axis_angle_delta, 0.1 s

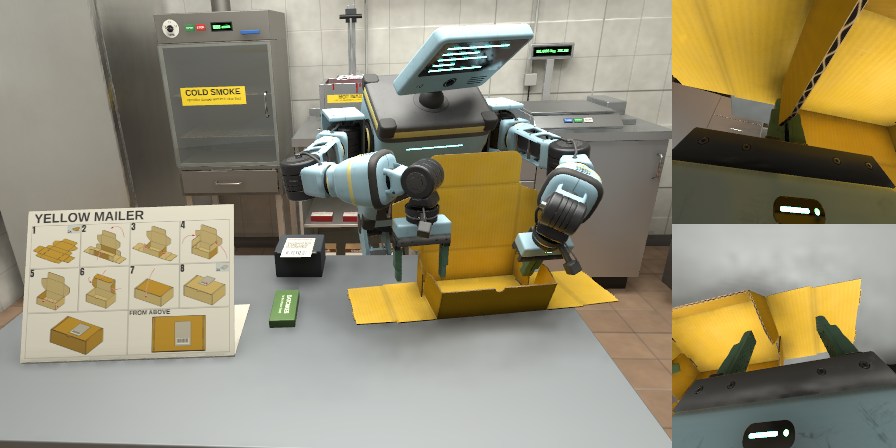R 592 -194 101, 1 0 -100, -7 -100 0, 85. L 551 87 49, -50 4 -87, -9 -100 1, 2. Base. Camera 1451 -527 583, -91 16 -37, 19 98 -4

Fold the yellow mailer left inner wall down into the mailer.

right position: 3.5 2.1 1.9; rotation: -0.12 -0.97 -0.20 2.5; gripper: 4.5
left position: 0.1 0.0 -0.5; rotation: -0.19 -0.96 0.21 0.8; gripper: 0.0
base: 0.0 0.0 0.0
